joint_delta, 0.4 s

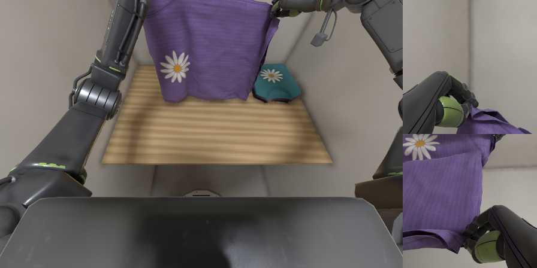R joints 89 52 -70 74 106 -38 -73, 695 -273 446, 81 -1 -59, 23 93 29, 0, tips 17 48 121, 23 60 126, 3 54 124, -12 51 122, -27 53 109. L joints 74 12 -37 87 -20 -83 80, 694 166 567, 88 0 -48, -35 -68 -65, 0, tips 11 -56 117, 23 -54 124, 2 -61 127, -12 -52 122, -28 -53 109. Torso joints 474. Base. Head 0 60. Camera 92 -2 645, 50 0 -87, 0 -100 0

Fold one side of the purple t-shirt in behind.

R479547487576485499540500t504533478i497473487m501492496r500500500l500500500 L452518499591505438483500t509478485i497520489m503517491r500501500 T501 B500500500 E499500
